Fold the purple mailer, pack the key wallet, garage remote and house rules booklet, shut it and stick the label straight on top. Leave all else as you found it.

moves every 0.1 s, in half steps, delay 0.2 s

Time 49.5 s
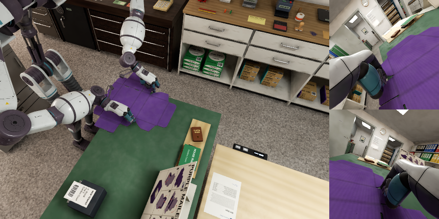C554 R460755417553583483563447443000t530554600i526560654m509554593e355677353 L487755475528596499412526540000t530446600i525435655m508445593e458651586

R517496533496498499500e529510522 L497496531507498495500i501507498
R509470521i500497499e513492503 L503470534505498497500i501506498
R501442498e496474483 L508444528504498498500
R498450487i500498499e490472481 L506452515i500501500
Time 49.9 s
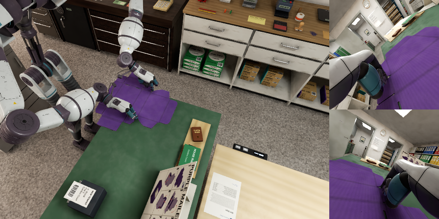C554 R462755423554582481563446445000t530555600i525562654m509554593e361680357 L486754479532595503413528540000t530446600i526440654m508445593e458652587

R495484493500500500500i500499500 L499484504i500499500
Ri500499500
hold
Li500499501
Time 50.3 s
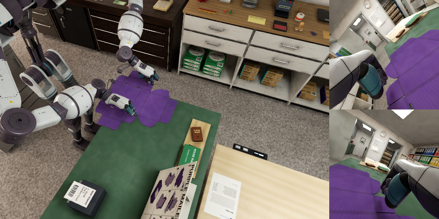C554 R461747422554582480563445445000t530555600i526560653m509554593e361676355 L487747482532595505412528539000t530446600i526441653m508445593e458647591

R500500500i500499500
R498498499 Li500499500
R500498497 L500498500
Li500501500
